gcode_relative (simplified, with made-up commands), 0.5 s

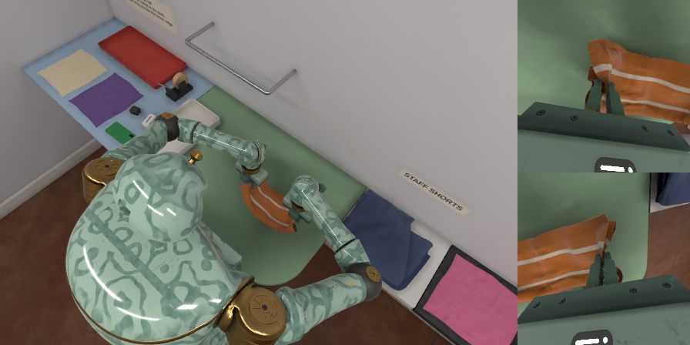R 420 -116 105, 0 -1 -100, -2 -100 1, 4. L 421 95 106, 0 1 -100, -1 -100 -1, 11. Base. Camera 17 -284 1129, 39 33 -86, 64 -77 -1

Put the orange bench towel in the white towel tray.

T1 G91 G1 X-0.5 Y1.7 Z28.8 A0.0 B0.0 C0.0 S5.8
T2 G91 G1 X0.2 Y-2.0 Z28.2 A-0.1 B0.0 C-0.5 S5.9
